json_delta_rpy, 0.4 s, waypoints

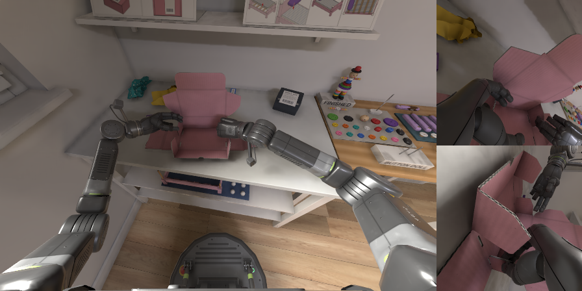R 580 -35 44, 77 -4 -63, 5 100 1, 0, tips 13 39 124, 21 51 125, 6 51 125, -10 43 56, -22 41 51. L 565 165 96, -6 -98 -20, -97 1 23, 56, tips 15 -11 124, 23 -82 125, 6 -82 125, -10 -40 66, -21 -39 59. Base. Head 0 46. Camera 129 1 516, 61 0 -79, 0 -100 0

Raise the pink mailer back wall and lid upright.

{"right": {"position": {"x": 0.0, "y": -1.6, "z": -5.8}, "rotation": {"roll": -0.2, "pitch": 0.9, "yaw": -0.2}, "thumb": {"thumb_x": 9.7, "thumb_y": 35.1, "thumb_z": -19.0}, "index": {"index_x": -1.8, "index_y": -13.1, "index_z": -6.2}, "middle": {"middle_x": -0.8, "middle_y": -15.2, "middle_z": -8.2}, "ring": {"ring_x": -0.2, "ring_y": -0.2, "ring_z": -0.1}, "little": {"little_x": 0.6, "little_y": -0.4, "little_z": 0.3}}, "left": {"position": {"x": -1.6, "y": -4.2, "z": -16.9}, "grip": 0.59, "thumb": {"thumb_x": -0.3, "thumb_y": 0.8, "thumb_z": 0.0}, "index": {"index_x": 0.0, "index_y": -0.1, "index_z": 0.0}, "middle": {"middle_x": 0.0, "middle_y": 0.2, "middle_z": 0.0}, "ring": {"ring_x": -0.7, "ring_y": 0.2, "ring_z": 0.0}, "little": {"little_x": 0.4, "little_y": 0.6, "little_z": 0.0}}}
